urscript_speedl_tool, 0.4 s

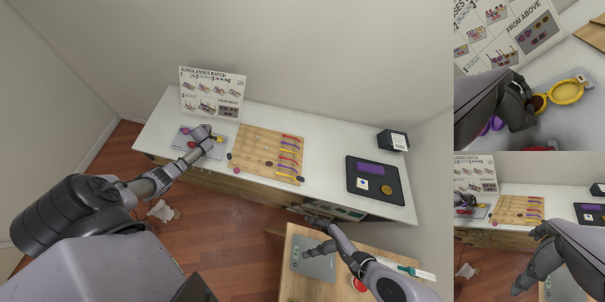R 268 583 -41, -57 82 -3, 44 34 83, 96, tips 15 -12 123, 26 105 124, 5 106 125, -16 106 122, -40 102 103. L -121 882 516, 0 100 0, -8 0 -100, 4, tips 16 -33 108, 22 -59 110, 5 -44 74, -11 -40 66, -27 -38 59. Base. Head 46 65. Camera 1727, 0 91 42, 100 0 0

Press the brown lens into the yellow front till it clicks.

speedl(in_tool([0.000, 0.000, 0.000, 0.00, 0.00, 0.00]), a=5) # right
rq_move(0) # right
set_thumb([0.000, 0.000, 0.000]) # right
set_index([0.000, 0.000, 0.000]) # right
set_middle([0.000, 0.000, 0.000]) # right
set_ring([0.000, 0.000, 0.000]) # right
set_little([0.000, 0.000, 0.000]) # right
speedl(in_tool([0.000, 0.001, 0.027, 0.00, 0.00, 0.00]), a=5) # left
rq_move(246) # left
set_thumb([0.000, 0.000, 0.000]) # left
set_index([0.000, 0.000, 0.000]) # left
set_middle([0.000, 0.000, 0.005]) # left
set_ring([0.000, 0.002, 0.005]) # left
set_little([0.000, 0.000, 0.003]) # left
set_base([0.000, 0.000, 0.000])
set_head([0.00, 0.00])
